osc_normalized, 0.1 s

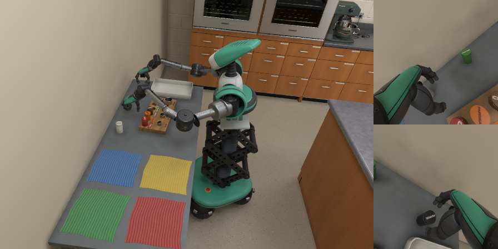R 666 -260 104, -1 0 -100, 99 -13 -1, 59, tips 15 10 125, 24 84 126, 6 84 125, -10 41 66, -22 40 59. L 648 137 136, -4 -10 -99, -98 18 2, 58, tips 15 -10 125, 24 -83 125, 6 -83 125, -10 -40 66, -22 -39 59. Base. Camera 235 1560 1190, 3 -78 -62, -99 -9 7

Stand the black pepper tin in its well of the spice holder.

[0.000, 0.000, 0.000, 0.000, 0.000, 0.000, -0.24, 0.000, 0.000, 0.000, 0.000, 0.000, 0.000, 0.000, 0.000, 0.000, 0.000, 0.000, 0.000, 0.000, 0.000, 0.000, 0.067, 0.079, -0.002, 0.027, -0.007, 0.051, -0.22, 0.000, 0.000, 0.000, 0.000, 0.000, 0.000, 0.000, 0.000, 0.000, 0.000, 0.000, 0.000, 0.000, 0.000, 0.000, 0.000, 0.000, 0.000]
